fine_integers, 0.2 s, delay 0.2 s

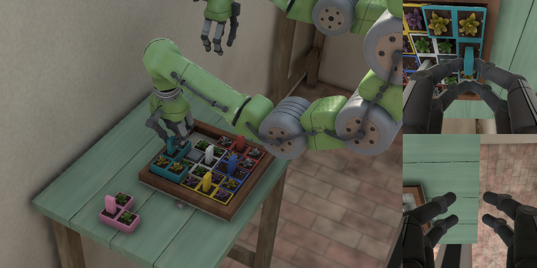R 513 -274 180, 0 0 -100, -20 -98 0, 36, tips 19 -26 147, 18 26 146, -18 26 147, -18 -26 146. L 529 34 96, -4 -18 -98, 98 -20 0, 6, tips 18 9 146, 18 -13 146, -18 -5 145, -18 5 145. Base. Camera 162 1021 1005, 22 -73 -65, -95 -31 3
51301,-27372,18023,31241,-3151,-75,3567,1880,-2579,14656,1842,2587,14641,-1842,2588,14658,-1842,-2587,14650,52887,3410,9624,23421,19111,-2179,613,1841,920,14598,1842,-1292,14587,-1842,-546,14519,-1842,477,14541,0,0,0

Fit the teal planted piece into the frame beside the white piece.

51283,-27363,18034,31239,-3152,-77,3554,1880,-2649,14656,1842,2612,14640,-1842,2615,14656,-1842,-2550,14630,52891,3388,8586,23418,19108,-2164,0,1842,-608,13841,1842,1112,13416,-1842,1469,13358,-1842,-1547,13370,1,2,1
